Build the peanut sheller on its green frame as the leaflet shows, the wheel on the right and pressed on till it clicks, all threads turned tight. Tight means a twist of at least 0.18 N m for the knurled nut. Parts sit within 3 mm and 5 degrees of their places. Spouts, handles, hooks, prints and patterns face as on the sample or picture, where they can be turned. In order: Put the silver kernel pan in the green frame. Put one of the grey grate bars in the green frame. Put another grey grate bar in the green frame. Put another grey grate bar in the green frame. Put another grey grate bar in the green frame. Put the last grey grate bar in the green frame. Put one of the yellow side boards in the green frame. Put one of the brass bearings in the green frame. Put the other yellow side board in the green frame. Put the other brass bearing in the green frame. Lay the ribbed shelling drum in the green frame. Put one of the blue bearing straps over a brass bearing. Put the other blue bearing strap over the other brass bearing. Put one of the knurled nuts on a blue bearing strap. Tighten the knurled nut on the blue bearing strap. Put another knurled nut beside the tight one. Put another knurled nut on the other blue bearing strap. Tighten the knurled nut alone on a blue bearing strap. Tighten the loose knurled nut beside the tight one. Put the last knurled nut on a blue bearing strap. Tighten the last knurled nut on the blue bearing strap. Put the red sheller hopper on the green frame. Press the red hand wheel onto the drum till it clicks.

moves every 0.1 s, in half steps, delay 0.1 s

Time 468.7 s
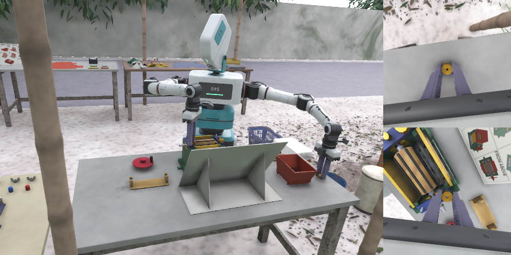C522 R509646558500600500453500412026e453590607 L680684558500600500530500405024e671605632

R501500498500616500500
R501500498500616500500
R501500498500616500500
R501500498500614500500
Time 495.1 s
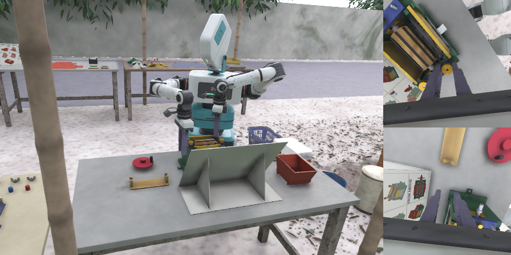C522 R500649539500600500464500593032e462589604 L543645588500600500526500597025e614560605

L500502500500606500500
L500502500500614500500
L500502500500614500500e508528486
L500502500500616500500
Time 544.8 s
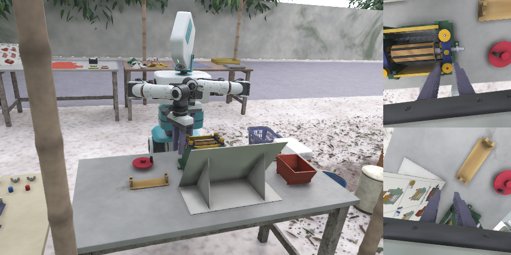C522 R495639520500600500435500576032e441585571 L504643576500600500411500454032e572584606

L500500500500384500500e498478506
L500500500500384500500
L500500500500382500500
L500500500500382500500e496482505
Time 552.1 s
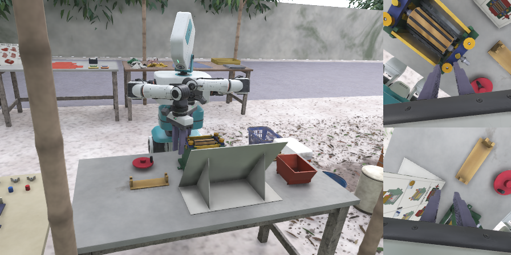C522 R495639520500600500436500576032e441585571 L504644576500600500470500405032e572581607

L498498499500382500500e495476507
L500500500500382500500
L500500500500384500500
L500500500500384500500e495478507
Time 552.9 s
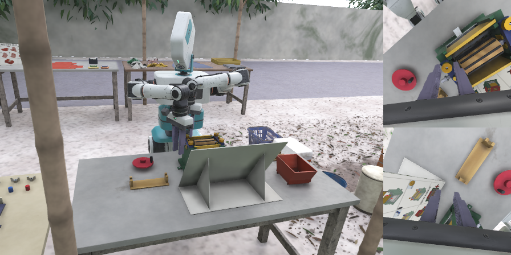C522 R495639520500600500436500576032e441585571 L504643576500600500600500492032e570571610

L500500500500384500500
L500500500500384500500e490470513
L500500500500384500500
L500500500500384500500
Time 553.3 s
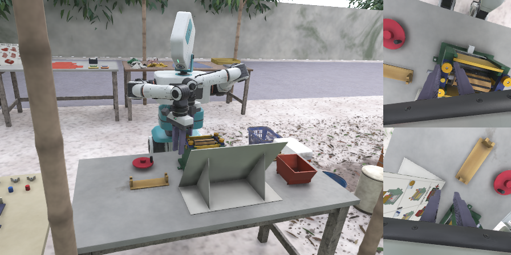C522 R495639520500600500436500576032e441585571 L504643576501600500569500573032e568565612

L500502500500388500500e487470516
L500508500500410500500
L500514500500438500468
L500512500500468500500
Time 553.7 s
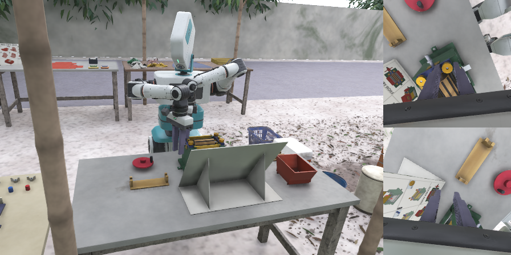C522 R495639520500600500436500576032e441585571 L504645576500600500500500600032e565559615

hold
hold
L500500500
hold
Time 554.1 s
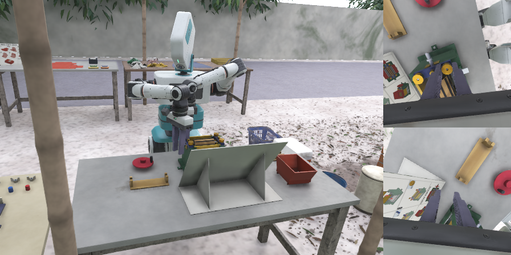C522 R495639520500600500436500576032e441585571 L504646576500600501492499600025e564559615

L500500500499508502500
L500500500499550502500
L500500500500594500500e513522490
L500500500500612500500
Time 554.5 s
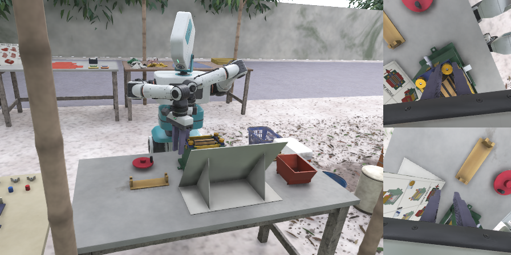C522 R495639520500600500436500576032e441585571 L504646576500600500518500598025e566561614

L500500500499614502500
L500500500499616502500e515526489
L500500500499616502500
L500500500499614502500
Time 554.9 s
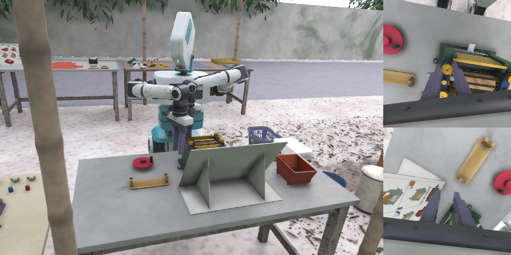C522 R495639520500600500436500576032e441585571 L504646576501600500588500548025e568567611

L500500500500614500500e510524491
L500500500502616501500
L502500501502616501500e507524492
L502500501502616501500
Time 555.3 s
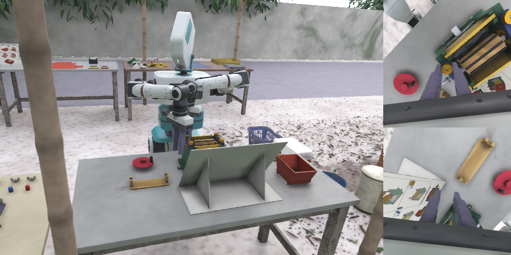C522 R495639520500600500436500576032e441585571 L503646576500600500593499462025e570573609

L502500501502616501500e507522494
L502500501502614501500
L502500501502614501500
L502500501502616501500e502518494
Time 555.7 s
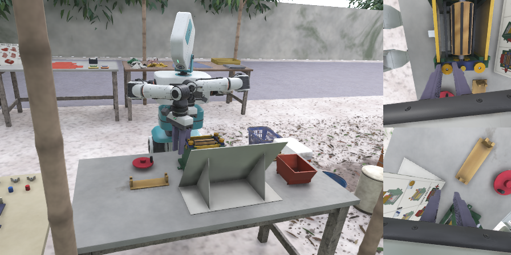C522 R495639520500600500436500576032e441585571 L503646576500600499529499404025e572578607

L502500501502616501500
L502500501501614498500
L502500501501614498500e500514496
L503500499501616498500
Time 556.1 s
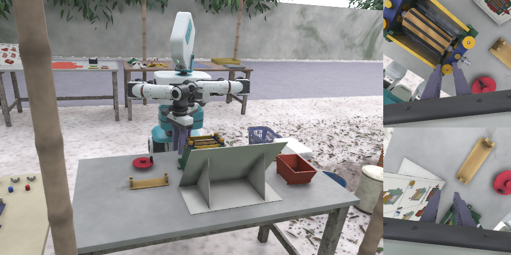C522 R495639520500600500436500576032e441585571 L503646576500600499445499417025e572582606

L503500499501616498500
L503500499501616498500e497512497
L501500498501616498500
L501500498501616498500e497512497
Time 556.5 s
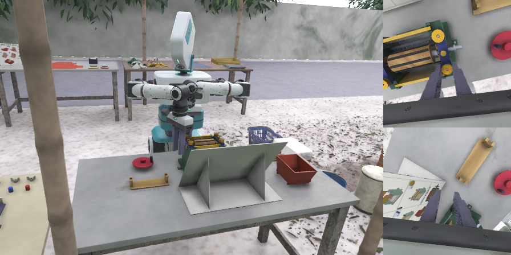C522 R495639520500600500436500576032e441585571 L504646576500600500400500491025e573586605

L501500498500616500500
L501500498500614500500e496504499
L501500498500606500500
L500500500498566499500
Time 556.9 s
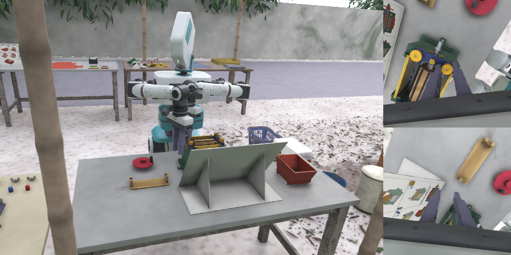C522 R495639520500600500436500576032e441585571 L504646576500600500429500571025e573588605

L500500500498524499500
hold
hold
L500500500500498500510
L500500500500498500507
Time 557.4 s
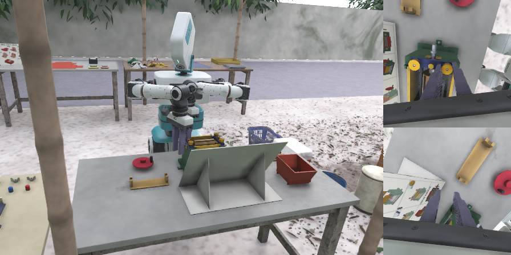C522 R495639520500600500436500576032e441585571 L504646576500600500445500584025e572589605

hold
hold
L500498500498498499500
L500492500498478499500
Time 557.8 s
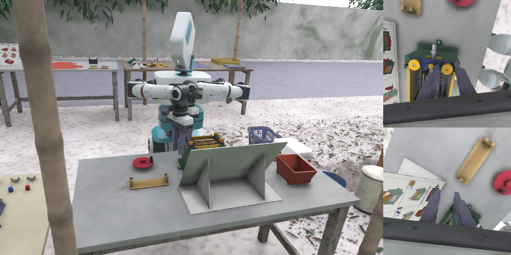C522 R495639520500600500436500576032e441585571 L504646576500600500444500583034e572589605

L500484500500454500500
L500488500502422501500
L500496500500396500500e499486502
L500500500500386500500
